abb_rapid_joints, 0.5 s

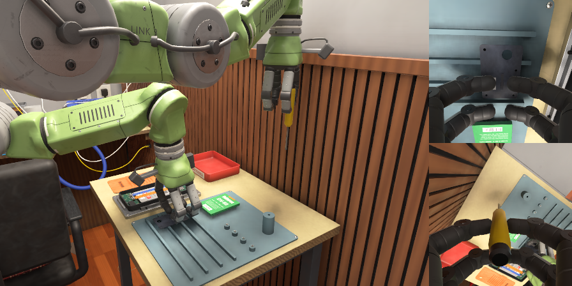R joints -12 36 37 46 105 164 -90, 627 -86 1061, 0 0 -100, -89 -46 0, 11, tips 19 -14 130, 18 13 131, -18 6 130, -18 -6 130. L joints -27 -14 42 74 136 119 68, 447 31 837, 11 2 -99, 13 99 3, 11, tips 18 14 130, 18 -13 130, -18 -13 131, -18 13 131. Torso joints 769. Base. Camera 116 -478 1218, 61 72 -34, 76 -65 0
T_ROB_R: MoveAbsJ [-11.6,35.7,36.8,45.5,105.4,164.2,-90.2], vmax, fine, tool0;
T_ROB_R: g_MoveTo 11.0;
T_ROB_R: Set_thumb [18.8,-14.1,130.5];
T_ROB_R: Set_index [18.4,12.9,131.0];
T_ROB_R: Set_middle [-18.4,6.0,129.7];
T_ROB_R: Set_ring [-18.4,-5.6,129.7];
T_ROB_L: MoveAbsJ [-27.0,-13.8,41.8,73.9,135.8,118.9,68.4], vmax, fine, tool0;
T_ROB_L: g_MoveTo 11.0;
T_ROB_L: Set_thumb [18.4,14.0,130.0];
T_ROB_L: Set_index [18.4,-13.0,130.3];
T_ROB_L: Set_middle [-18.4,-13.1,130.7];
T_ROB_L: Set_ring [-18.4,12.9,130.5];
Set_torso [768.7];
Set_base [0.0,0.0,0.0];

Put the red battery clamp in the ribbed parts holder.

T_ROB_R: MoveAbsJ [-11.6,35.8,36.7,45.5,105.5,164.1,-90.2], vmax, fine, tool0;
T_ROB_R: g_MoveTo 0.0;
T_ROB_R: Set_thumb [18.6,-5.9,125.3];
T_ROB_R: Set_index [20.4,-2.1,122.0];
T_ROB_R: Set_middle [-18.4,-5.4,122.2];
T_ROB_R: Set_ring [-18.4,5.8,122.2];
T_ROB_L: MoveAbsJ [-21.7,-16.2,49.1,73.1,137.9,122.7,34.3], vmax, fine, tool0;
T_ROB_L: g_MoveTo 11.2;
T_ROB_L: Set_index [18.4,-13.2,130.3];
T_ROB_L: Set_middle [-18.4,-13.0,130.4];
T_ROB_L: Set_ring [-18.4,13.4,130.2];
Set_base [0.1,0.0,0.0];
